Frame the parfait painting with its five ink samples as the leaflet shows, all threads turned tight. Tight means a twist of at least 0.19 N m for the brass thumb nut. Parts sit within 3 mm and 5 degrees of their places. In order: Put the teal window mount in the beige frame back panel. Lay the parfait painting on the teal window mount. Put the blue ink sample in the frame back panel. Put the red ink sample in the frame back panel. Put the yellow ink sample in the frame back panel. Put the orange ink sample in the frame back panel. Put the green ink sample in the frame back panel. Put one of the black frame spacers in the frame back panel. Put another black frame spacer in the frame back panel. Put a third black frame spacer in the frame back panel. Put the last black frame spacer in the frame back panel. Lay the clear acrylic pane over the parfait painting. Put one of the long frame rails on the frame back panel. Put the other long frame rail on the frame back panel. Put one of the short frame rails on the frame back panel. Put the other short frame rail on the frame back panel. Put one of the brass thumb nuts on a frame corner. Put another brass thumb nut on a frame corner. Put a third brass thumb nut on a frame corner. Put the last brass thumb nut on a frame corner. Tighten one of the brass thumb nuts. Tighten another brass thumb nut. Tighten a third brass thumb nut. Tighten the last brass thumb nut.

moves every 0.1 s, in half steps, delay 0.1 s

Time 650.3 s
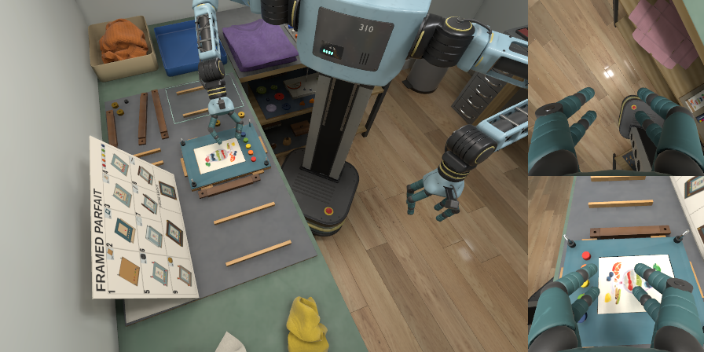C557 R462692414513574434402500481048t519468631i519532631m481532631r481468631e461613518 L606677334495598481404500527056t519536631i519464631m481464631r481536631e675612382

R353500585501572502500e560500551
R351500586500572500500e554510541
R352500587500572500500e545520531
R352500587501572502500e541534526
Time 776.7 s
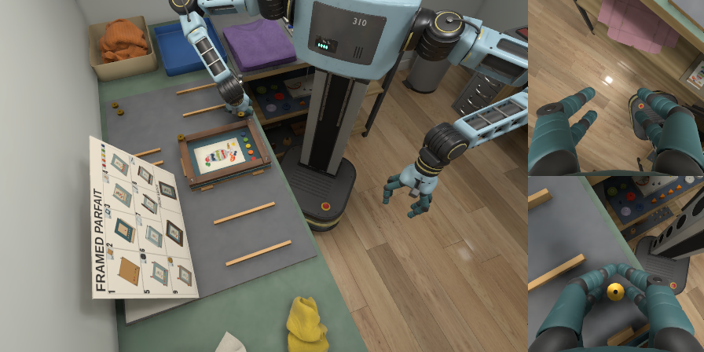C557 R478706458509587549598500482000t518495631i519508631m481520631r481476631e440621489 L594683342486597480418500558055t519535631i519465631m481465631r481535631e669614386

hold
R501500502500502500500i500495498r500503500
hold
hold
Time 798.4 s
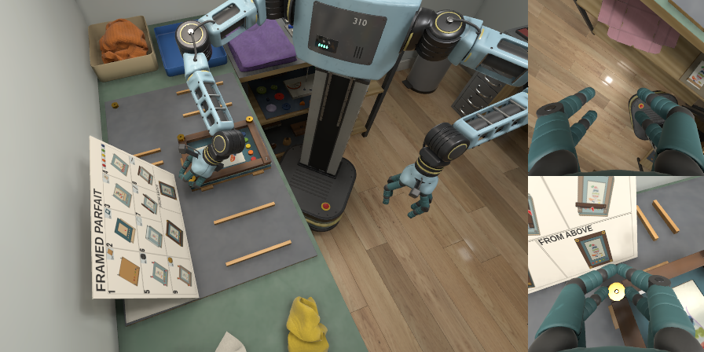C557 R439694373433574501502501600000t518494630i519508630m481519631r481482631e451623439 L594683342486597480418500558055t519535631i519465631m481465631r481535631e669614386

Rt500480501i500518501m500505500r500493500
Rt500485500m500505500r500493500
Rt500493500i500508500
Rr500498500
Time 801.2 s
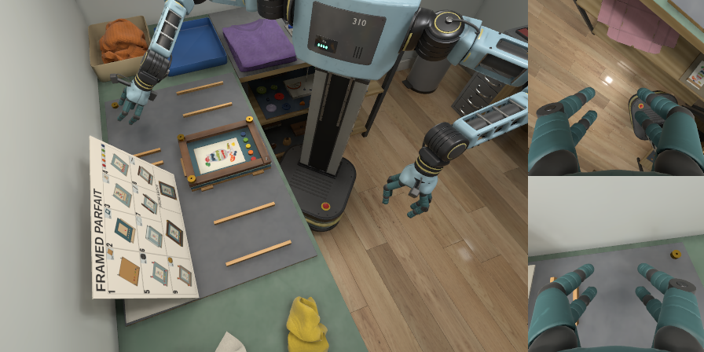C557 R377682436435575486478500598057t518463631i519537631m481536631r481464631e446614509 L594683342486597480418500558055t519535631i519465631m481465631r481535631e669615386

R397506612499490503500
R402516608499490503500
R405528605501490502500
R416546595500490500500
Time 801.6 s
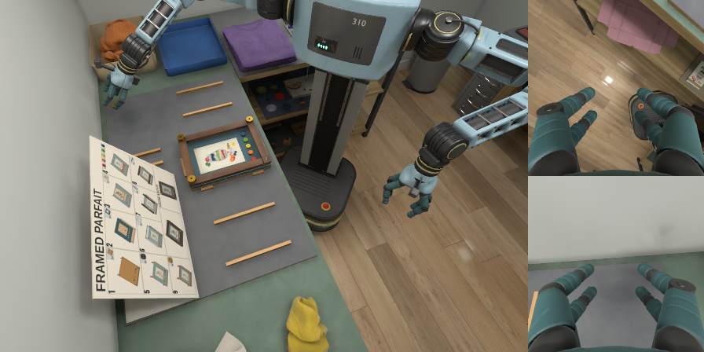C557 R359684455436575481472500596057t518463631i519537631m481536631r481464631e448614511 L594683342486597480418500558055t519535631i519465631m481465631r481535631e669615386

R426562583500492500500
R448568556501494502500
R468562533
R486544514
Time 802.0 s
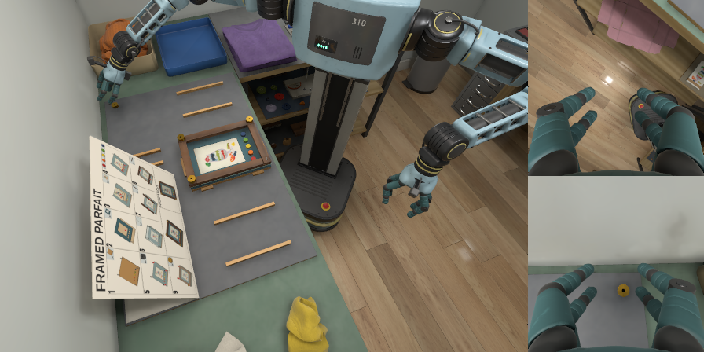C557 R347694468437575478467500595057t518463631i519537631m481536631r481464631e444616503 L594683342486597480418500558055t519535631i519465631m481465631r481535631e669615386

hold
hold
hold
hold
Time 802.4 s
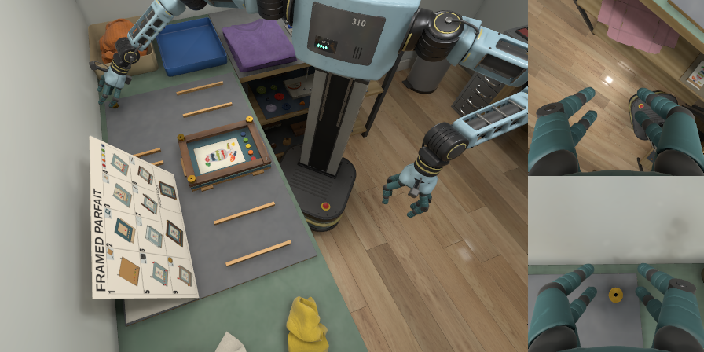C557 R345698469437574478467500595057t518463631i519537631m481536631r481464631e443617500 L594683342486597480418500558055t519535631i519465631m481465631r481535631e669615386

hold
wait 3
R504496498
R506496498
hold
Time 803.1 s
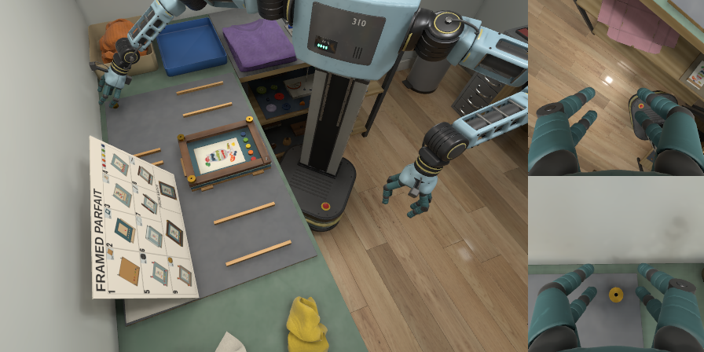C557 R345698469437575479467499595057t518463631i519537631m481536631r481464631e443617500 L594683342486597480418500558055t519535631i519465631m481465631r481535631e669615386

R504498500
hold
hold
R506518504498500501500t500505500i500495500m500495500r500505500
R509534505
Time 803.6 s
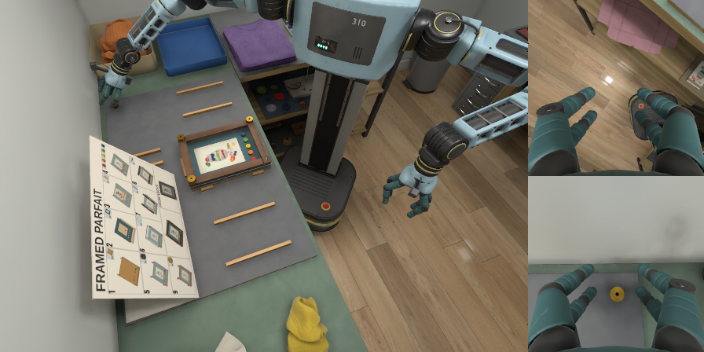C557 R346698468437575479467500595057t518463631i519537631m481536631r481464631e443617500 L594683342486597480418500558055t519535631i519465631m481465631r481535631e669615386

R507542506t500505500i500495500m500495500r500505500
R503534503t500505500i500495500m500495500r500505500
R503522501t500505500i500495500m500495500r500505500
R501512502t500505500i500495500m500495500r500505500
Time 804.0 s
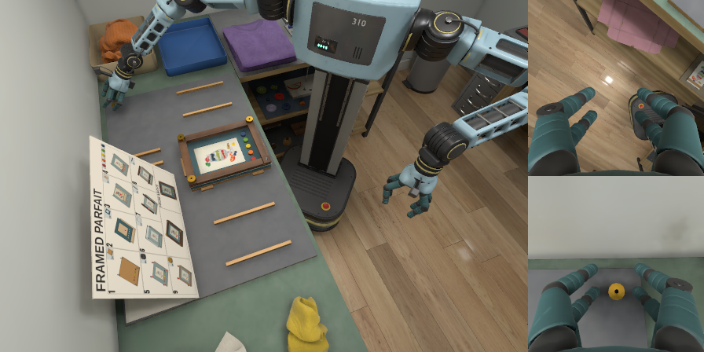C557 R347705469437574478467500595045t518470631i519531631m481531631r481469631e442619497 L594683342486597480418500558055t519535631i519465631m481465631r481535631e669615386

Rt500506500i500495500m500495500r500506500
Rt500506500i500495500m500495500r500506500
Rt500506500i500495500m500495500
Rt500506500i500494500m500495500r500506500
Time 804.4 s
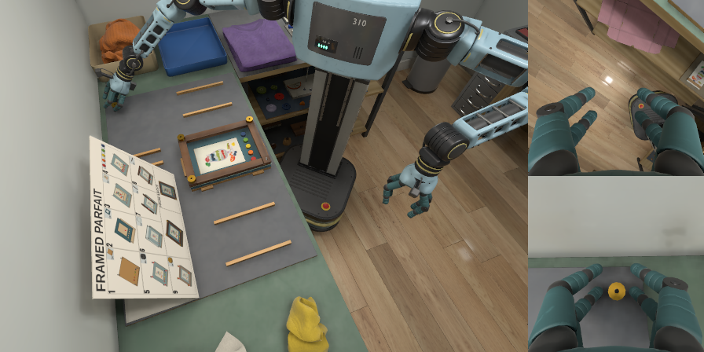C557 R347705469437574478467500595033t518477631i519526631m481526631r481474632e442620496 L594683342486597480418500558055t519535631i519465631m481465631r481535631e669615386

Rt500506500i500495500m500495500r500506500
Rt500506500i500495500m500495500r500506500
Rt500506500i500495500m500495500r500507500
Rt500506500i500495500m500495500r500507499
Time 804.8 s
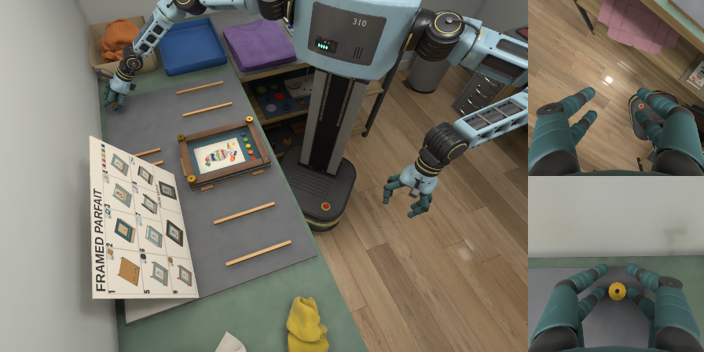C557 R347705469437574478467501595020t518484631i519520631m481521631r481477632e442620496 L594683342486597480418500558055t519535631i519465631m481465631r481535631e669615386

Rt500506500i500495500m500494500r500507499
Rt500506500i500495500m500497500r500507499
Rt500506500i500495500m500500499r500502499
R501502502t500506500i500495500
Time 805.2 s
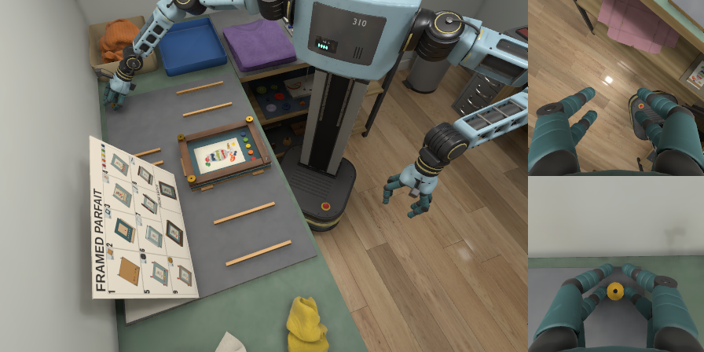C557 R347705469437574478467500595007t518491631i519514631m481518632r481479632e442620496 L594683342486597480418500558055t519535631i519465631m481465631r481535631e669615386

Ri500495500
Ri500495500
R501494502i500495500m500500501r500501500
R502482504i500494500m500500501
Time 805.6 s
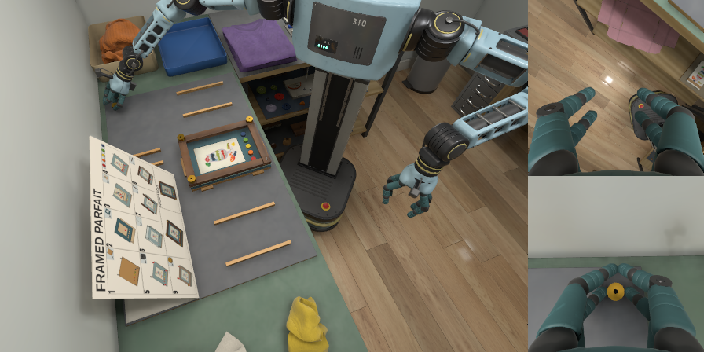C557 R347706469437574478467500595000t518495632i519510632m481519631r481479631e442620496 L594683342486597480418500558055t519535631i519465631m481465631r481535631e669615386

R506462500501498502500t500505498i500495498m500495499r500506499
R516442496500494500500t500504498i500495497r500506498
R540428481500484500500i500495497m500494498r500506498
R574424465500468500500i500494497
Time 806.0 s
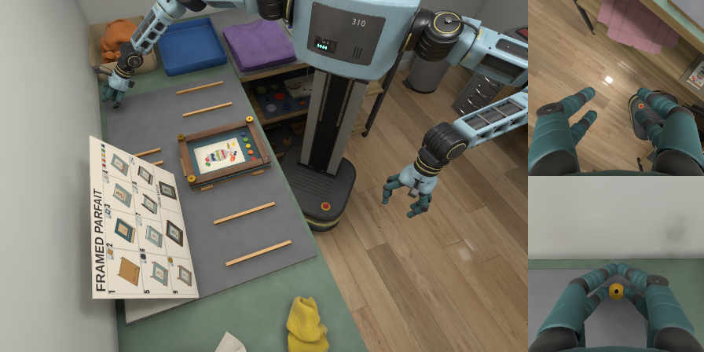C557 R348699469437574477466500594000t518496631i519508632m481516630r481484630e444616504 L594683342486597480418500558055t519535631i519465631m481465631r481535631e669615386

R607432445498454501500
R628446434498444501500r500501500
R641466426498438501500
R646482424500436500500e546492559
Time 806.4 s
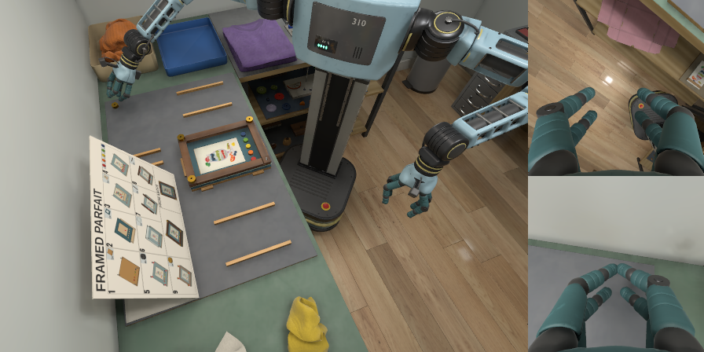C557 R365689460445574462443500582000t518496631i519508631m481513630r481486629e453611519 L594683342486597480418500558055t519535631i519465631m481465631r481535631e669615386

R648492423500436500500i500495498e541500548
R648496423499436498500e538508538
R649498425499434498500t500503498e529512529
R649498425498434496500e524514522
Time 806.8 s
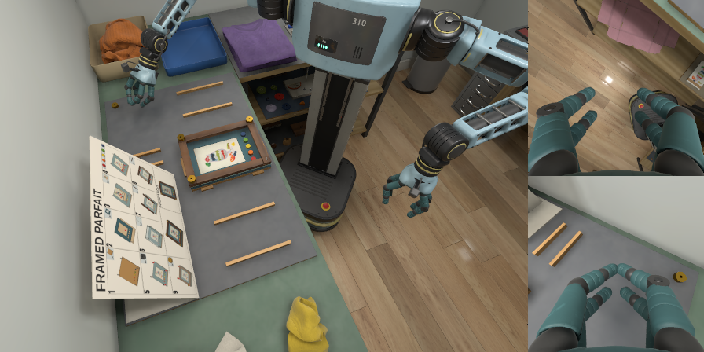C557 R390687447461574445418499557000t518496631i519508631m481513630r481486630e459611526 L594683342486597480418500558055t519535631i519465631m481465631r481535631e669615385

R649500425499434498500e514514512
R649500425498436496500t500502499e507512506
R649500425499434498500t500499501i500497500m500499502r500501502e497510497
R649498427499434498500e489510489
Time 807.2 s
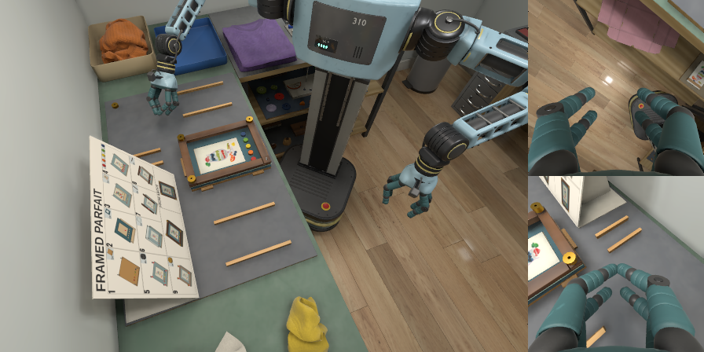C557 R415687434484574435403499523000t518495631i519508631m481513630r481486630e461613528 L594683342486597480418500558055t519535631i519465631m481465631r481535631e669615385

R649498427497434499500m500498501r500502501e479506481
R649500427498436496500t500501499m500496500r500504500e468504470
R648500428499436498500m500495500r500505500e458504457
R648500430499436498500m500495500r500505500e450504443
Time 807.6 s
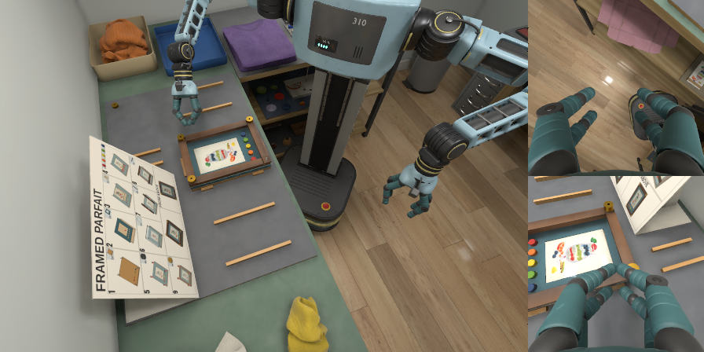C557 R437687424506574433400499490000t518494632i519507632m481512631r481488631e458614525 L594683342486597480418500558055t519535631i519465631m481465631r481535631e669615385

R647498430499436498500m500495500r500505500e445504430
R647500430499436498500t500500499i500498499m500497500r500503500e440506412
R645500431499436498500t500504498i500493497m500496498r500504498
R644502434499436498500m500496498r500504498
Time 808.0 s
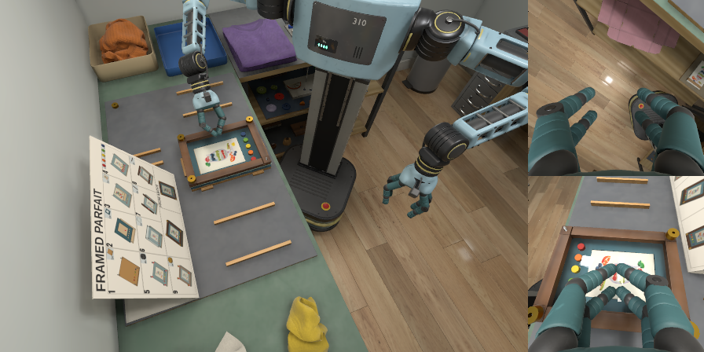C557 R465687410533574441413500451000t518493631i519507632m481507631r481493631e447615510 L594683342486597480418500558055t519535631i519465631m481465631r481535631e669615385

R642502435499438498500t500505499i500493497
R638506436499440498500t500504499
R622510445499448498500e470502359
R599514457499458498500i500494497
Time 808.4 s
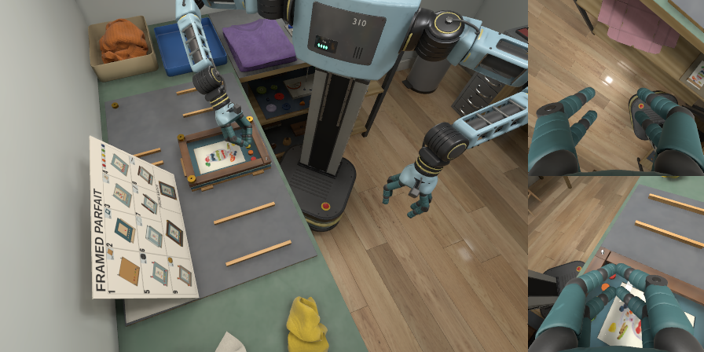C557 R489688399551574457435500424000t518494631i519506631m481506631r481493631e439615487 L594683342486597480418500558055t519535631i519465631m481465631r481535631e669615386

R566514472500472500500t500503498
R538510486
hold
hold
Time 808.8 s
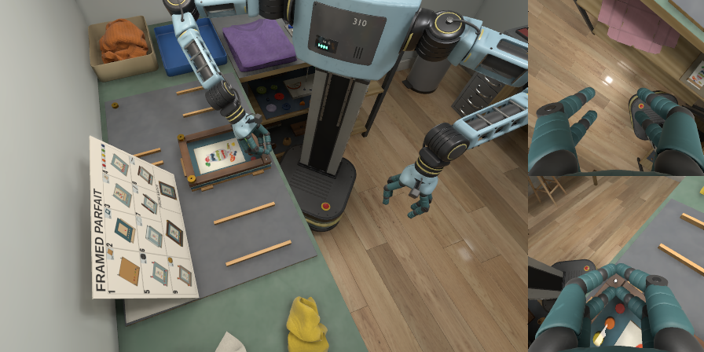C557 R500690395557574465448500414000t518494631i519506631m481506631r481493631e438616476 L594683342486597480418500558055t519535631i519465631m481465631r481535631e669614386

Rt500503499i500495498
hold
hold
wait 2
Rt500502498
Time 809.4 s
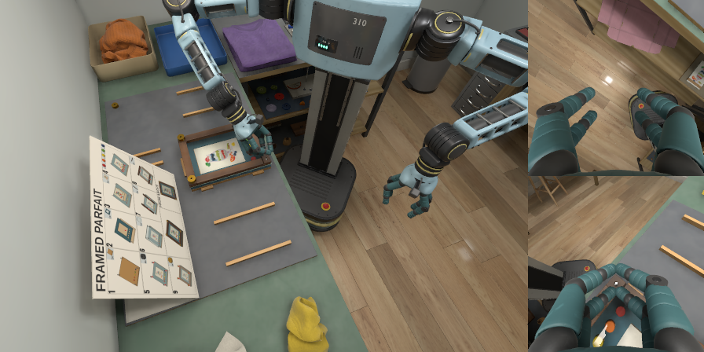C557 R500690395558574465448500414000t518493631i519506631m481506631r481493631e438616476 L594683342486597480418500558055t519535631i519465631m481465631r481535631e669614386

hold
Rt500502499i500496498
hold
hold
hold
Ri500496498
R497500503
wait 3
R478492514500508500500t500502499i500497498
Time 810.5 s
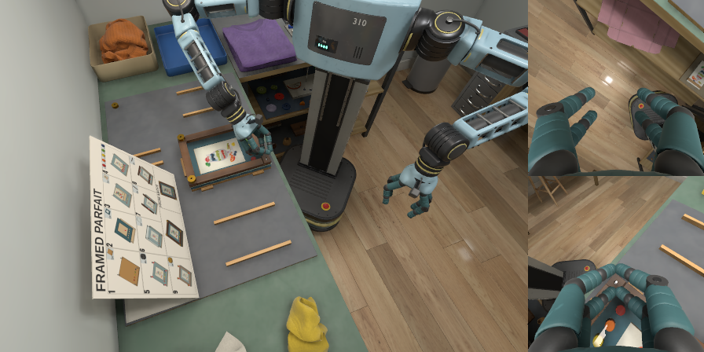C557 R500690395558574465448500414000t518493631i519506631m481506631r481493631e438616476 L594683342486597480418500558055t519535631i519465631m481465631r481535631e669614386

R452484526500520500500t500493501i500506500m500505500r500495500
R414482544500536500500t500478501i500522501m500519501r500481501
R388486559500550500500t500471501i500531501m500529501r500472501
R368492568500558500500t500474499i500528500m500526500r500474500
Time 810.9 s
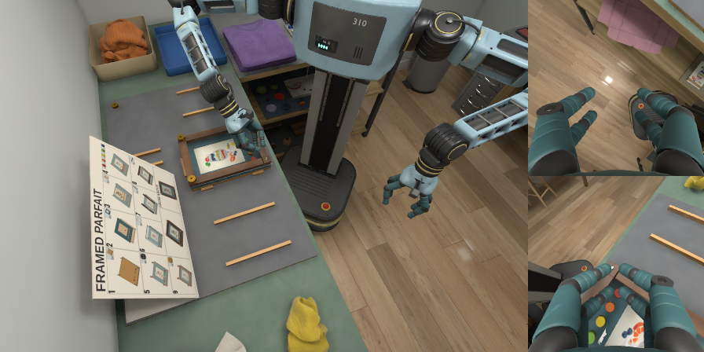C557 R487688400551574456434500425030t518476632i519522632m481520632r481480632e440615491 L594683342486597480418500558055t519535631i519465631m481465631r481535631e669614386

R361496571500560500500t500486499i500517499
R359498572500560500500i500507499e560498623
R358500570500562500500t500499500e560500603
R358500570500562500500e560504588
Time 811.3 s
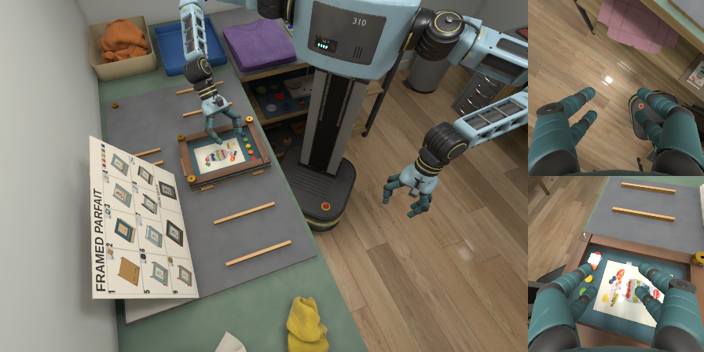C557 R463687411532574441412500452060t518462631i519538631m481536631r481463631e449614513 L594683342486597480418500558055t519535631i519465631m481465631r481535631e669615386

R359500572500562500500t500501500e556500572
R357500572501562502500i500499500e550500557
R357500572501562502500e539494542
R357500572501564502500e533498532
